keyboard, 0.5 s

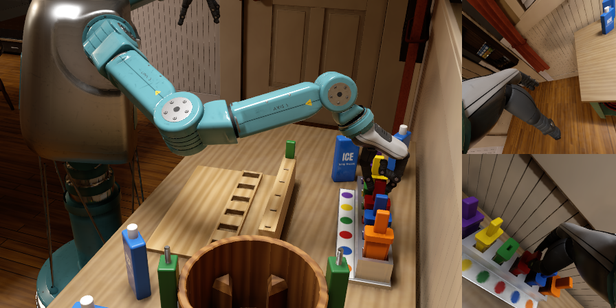R 297 484 761, 3 100 0, 97 -3 -25, 9, tips 15 29 124, 16 60 126, 6 45 63. L -102 324 1483, 0 100 0, -96 0 -29, 96, tips 15 12 123, 21 -106 124, 4 -106 125. Base. Camera 628, 0 48 88, 100 0 0

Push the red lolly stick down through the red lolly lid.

R> f2 z4 thumb -2 -16 4 index -2 16 4
